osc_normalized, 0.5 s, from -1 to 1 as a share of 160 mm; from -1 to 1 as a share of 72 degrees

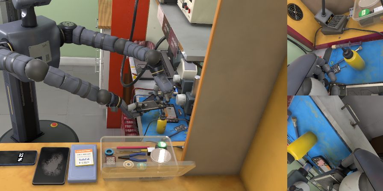R 703 162 844, 53 84 15, 19 6 -98, 1, tips 15 37 124, 21 53 125, 4 53 125, -12 50 119, -27 49 109. L 755 206 880, 0 0 -100, -99 16 0, 2, tips 18 -34 106, 19 -59 108, 6 -43 74, -10 -40 66, -21 -39 60. Camera 1371 -853 1711, -47 69 -55, 78 61 10

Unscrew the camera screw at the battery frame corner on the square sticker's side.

[0.000, 0.000, 0.000, 0.000, 0.000, 0.000, 1.00, 0.000, 0.000, 0.000, 0.000, 0.000, 0.000, 0.000, 0.000, 0.000, 0.000, 0.000, 0.000, 0.000, 0.000, 0.000, -0.004, 0.010, -0.142, 0.000, 0.000, 0.000, 0.95, 0.000, 0.000, 0.000, 0.000, 0.000, 0.000, 0.000, 0.000, 0.000, 0.000, 0.000, 0.000, 0.000, 0.000, 0.000]
